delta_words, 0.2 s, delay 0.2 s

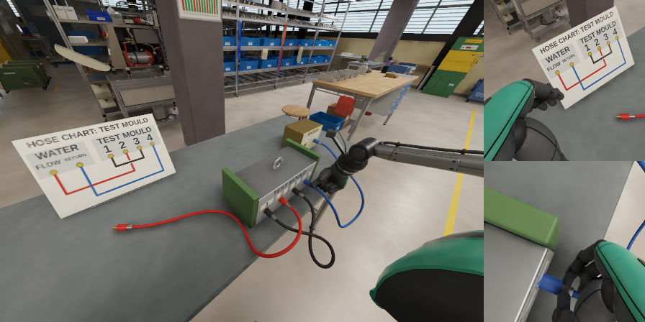R 270 433 404, -64 76 -8, 63 59 50, 1, tips 17 35 105, 19 56 108, 7 45 63, -10 43 56, -22 42 50. L -455 195 99, 35 92 17, 43 1 -90, 96, tips 15 12 123, 21 -106 124, 4 -106 126, -13 -106 122, -28 -105 102. Base. Camera 1314, 2 62 79, 100 -4 0

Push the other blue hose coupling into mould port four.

R left 1 up 1 ccw 1 close 1t503515491i503485490m500499500r499500500l500500500 L left 2 down 2 away 4 tipaway 0t500500501i500500501m500501500r500500500l500500500 B501500501
